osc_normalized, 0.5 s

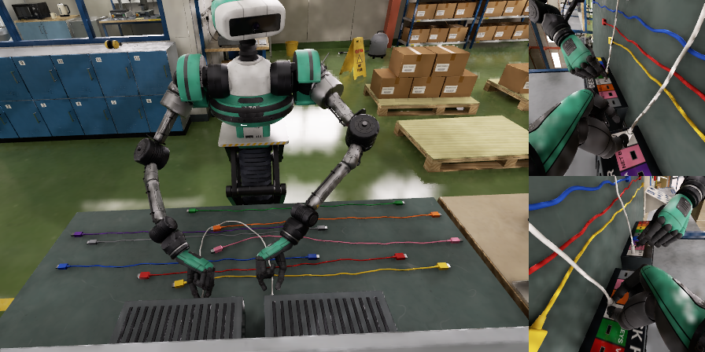R 619 -152 45, 71 1 -70, -1 100 1, 0, tips 16 36 124, 16 56 125, 7 45 63, -10 43 56, -22 42 51. L 603 44 64, 71 0 -70, 1 100 1, 11, tips 16 -28 124, 15 -65 125, 7 -43 74, -10 -40 66, -21 -39 60. Base. Camera 1079 38 795, -81 0 -59, 2 100 -3

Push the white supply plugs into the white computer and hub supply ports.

[0.040, 0.002, 0.003, 0.000, 0.000, 0.000, 1.00, 0.000, 0.000, 0.000, 0.000, 0.000, 0.000, 0.000, 0.000, 0.000, 0.000, 0.000, 0.000, 0.000, 0.000, 0.000, 0.000, 0.000, 0.000, 0.000, 0.000, 0.000, 0.76, 0.000, 0.000, 0.000, 0.000, 0.000, 0.000, 0.000, 0.000, 0.000, 0.000, 0.000, 0.000, 0.000, 0.000, 0.000, 0.000, 0.000, 0.000]
